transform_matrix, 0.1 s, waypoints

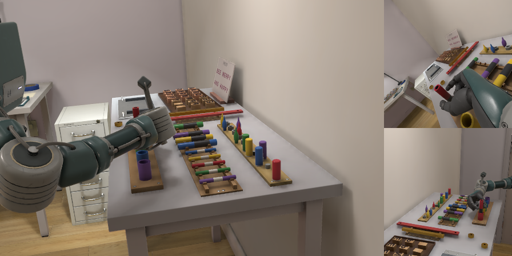R 406 77 880, -69 66 -28, 70 72 -2, 15, tips 15 26 125, 15 68 126, 7 43 69, -10 40 61, -22 40 55. Base. Camera 526 -985 1177, 3 95 -30, 100 -5 -7
matrix: -0.187 0.695 -0.694 0.406 0.214 0.718 0.662 0.077 0.959 -0.025 -0.282 0.880; gripper: 0.015; thumb: 0.015 0.026 0.125; index: 0.015 0.068 0.126; middle: 0.007 0.043 0.069; ring: -0.010 0.040 0.061; little: -0.022 0.040 0.055
base: 0.000 0.000 0.000

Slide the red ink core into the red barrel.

matrix: -0.186 0.695 -0.694 0.414 0.212 0.718 0.663 0.070 0.960 -0.024 -0.281 0.892; gripper: 0.004; thumb: 0.015 0.033 0.123; index: 0.015 0.062 0.124; middle: 0.006 0.044 0.073; ring: -0.010 0.040 0.066; little: -0.021 0.039 0.059
base: 0.000 0.001 0.000
